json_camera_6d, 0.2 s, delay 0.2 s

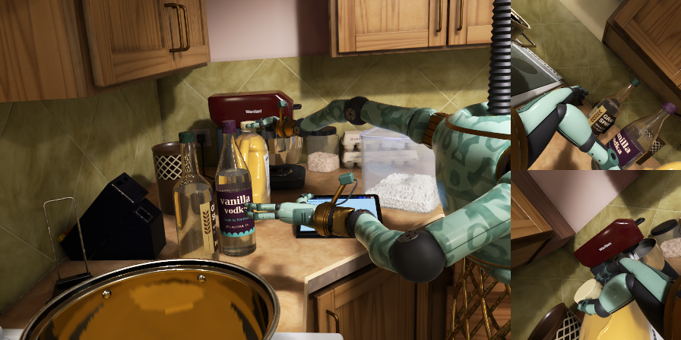R -13 -143 1515, -96 10 25, 22 -27 94, 23, tips 15 14 105, 14 64 105, 5 36 57. L 46 64 1011, -34 -22 91, 94 -15 31, 81, tips 13 31 89, 18 -110 90, 4 -110 91. Camera 1448, -7 -96 -26
{"right": {"position": [-0.013, -0.143, 1.515], "rotation": [-0.162, -0.957, -0.239, 0.220, -0.271, 0.937], "gripper": 0.023, "thumb": [0.015, 0.014, 0.105], "index": [0.014, 0.064, 0.105], "middle": [0.005, 0.036, 0.057]}, "left": {"position": [0.046, 0.064, 1.011], "rotation": [-0.066, -0.963, -0.262, 0.937, -0.150, 0.315], "gripper": 0.081, "thumb": [0.013, 0.031, 0.089], "index": [0.018, -0.110, 0.090], "middle": [0.004, -0.110, 0.091]}}

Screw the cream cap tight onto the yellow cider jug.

{"right": {"position": [-0.013, -0.136, 1.517], "rotation": [-0.160, -0.962, -0.221, 0.377, -0.266, 0.887], "gripper": 0.008, "thumb": [0.016, 0.054, 0.088], "index": [0.018, 0.025, 0.088], "middle": [0.005, 0.036, 0.054]}, "left": {"position": [0.044, 0.064, 1.011], "rotation": [-0.067, -0.963, -0.261, 0.937, -0.151, 0.314], "gripper": 0.081, "thumb": [0.013, 0.032, 0.089], "index": [0.018, -0.110, 0.089], "middle": [0.004, -0.111, 0.092]}}
